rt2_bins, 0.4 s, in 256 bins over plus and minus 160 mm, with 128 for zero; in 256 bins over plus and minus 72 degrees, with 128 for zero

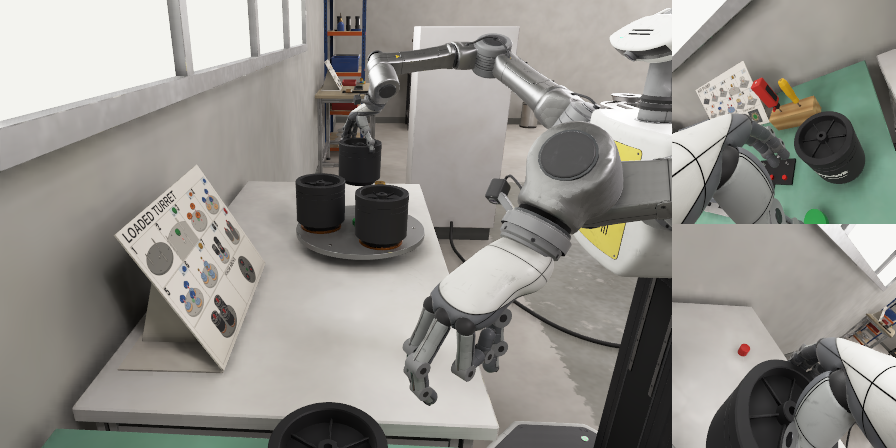R 630 -544 221, 2 -2 -100, 53 -85 2, 104, tips 7 -21 127, 25 122 129, 7 123 130, -11 123 125. L 502 549 235, 0 0 -100, -84 -54 0, 71, tips 12 -8 134, 26 -94 135, 7 -94 136, -11 -44 71. Base. Camera 601 964 568, 6 -92 -38, -100 -6 0

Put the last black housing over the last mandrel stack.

0 104 188 166 128 128 143 1 128 128 128 128 128 128 128 128 128 128 129 128 128 128 128 128 128 128 81 128 128 128 128 128 128 128 128 128 128 128 128 128 128 128
